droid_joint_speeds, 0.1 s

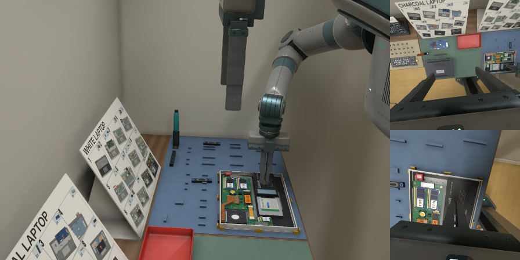R joints 38 70 -87 134 44 -72 -16, 305 -344 37, 0 -1 -100, -100 5 0, 4. L joints 117 43 -91 117 -64 96 -105, 486 193 513, 0 0 -100, 0 -100 0, 128. Torso joints 875. Base. Camera 550 908 736, -1 -92 -39, -100 -1 3

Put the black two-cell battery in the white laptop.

[-0.03, 0.00, -0.01, -0.03, -0.03, 0.03, -0.01, 1.00, 0.00, 0.00, 0.00, 0.00, 0.00, 0.00, 0.00, 0.00, 0.000, 0.000, 0.000, 0.00]
